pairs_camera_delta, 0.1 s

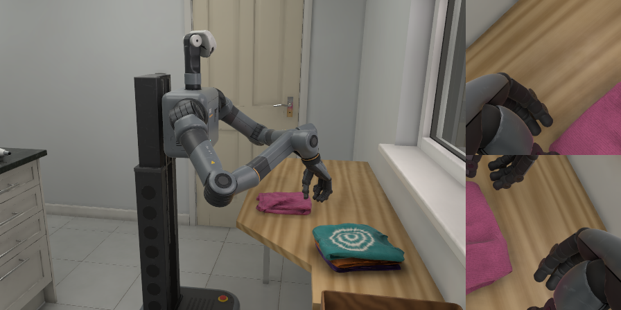R 287 149 1441, -23 96 14, 87 14 46, 30, tips 17 23 123, 26 70 125, 6 71 125, -15 70 121. L 320 129 1636, -36 88 30, -91 -41 10, 30, tips 17 -23 123, 26 -70 125, 6 -70 125, -15 -70 121. Base. Camera 614, 0 -97 -26

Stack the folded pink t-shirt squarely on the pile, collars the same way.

R: position x=+0 y=+0 z=+0 grip=+1 thumb thumb_x=+0 thumb_y=+0 thumb_z=+0 index index_x=+0 index_y=+0 index_z=+0 middle middle_x=+0 middle_y=+0 middle_z=+0 ring ring_x=+0 ring_y=+0 ring_z=+0 | L: position x=-2 y=+5 z=+3 rotation rx=-0.1 ry=-0.4 rz=-0.6 grip=+1 thumb thumb_x=+0 thumb_y=+0 thumb_z=+0 index index_x=+0 index_y=+0 index_z=+0 middle middle_x=+0 middle_y=-1 middle_z=+0 ring ring_x=+0 ring_y=+0 ring_z=+0 | base forward=+0 left=+0 turn_left=+0.0
